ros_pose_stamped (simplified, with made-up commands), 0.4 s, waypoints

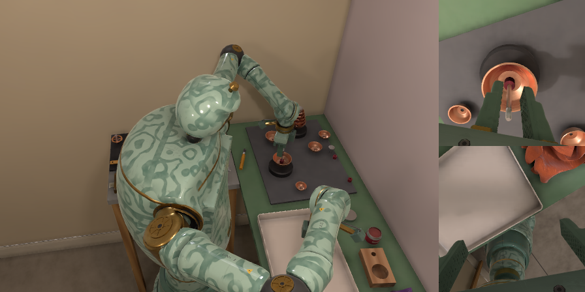R 396 -116 263, 0 0 -100, 0 -100 0, 110. L 285 412 108, 1 0 -100, 17 99 1, 22. Base. Camera 247 -686 1168, -14 71 -69, 98 19 0
right_pose: {position: {x: 0.3956, y: -0.1158, z: 0.2626}, orientation: {x: 1.000, y: 0.000, z: -0.001, w: 0.000}}
right_gripper: {position: 0.1100}
left_pose: {position: {x: 0.2850, y: 0.4117, z: 0.1078}, orientation: {x: 0.084, y: 0.996, z: 0.002, w: 0.003}}
left_gripper: {position: 0.0221}
base: {forward: 0.0000, left: 0.0000, turn_left: 0.000}

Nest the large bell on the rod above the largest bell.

right_pose: {position: {x: 0.3950, y: -0.1159, z: 0.2629}, orientation: {x: 1.000, y: 0.000, z: 0.000, w: 0.000}}
left_pose: {position: {x: 0.2118, y: 0.4628, z: 0.1245}, orientation: {x: 0.085, y: 0.996, z: -0.002, w: 0.001}}
left_gripper: {position: 0.0621}
base: {forward: 0.0001, left: -0.0001, turn_left: 0.000}
